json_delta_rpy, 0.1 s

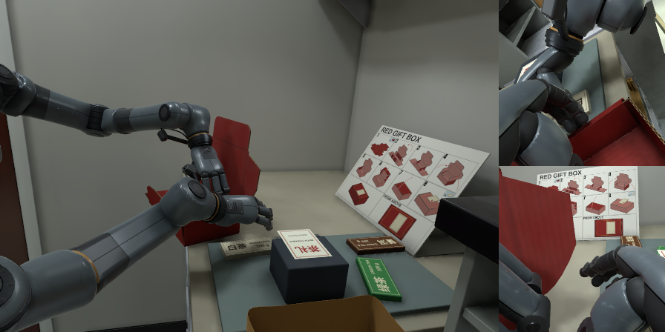R 656 -2 931, 27 66 -70, 96 -21 17, 96, tips 17 -13 122, 29 106 123, 6 107 125, -18 107 121. L 569 65 959, -1 1 -100, -27 96 1, 58, tips 17 -10 124, 27 -84 124, 6 -85 125, -16 -85 121. Base. Camera 435 -699 1275, 30 91 -27, 95 -30 5

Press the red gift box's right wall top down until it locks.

{}
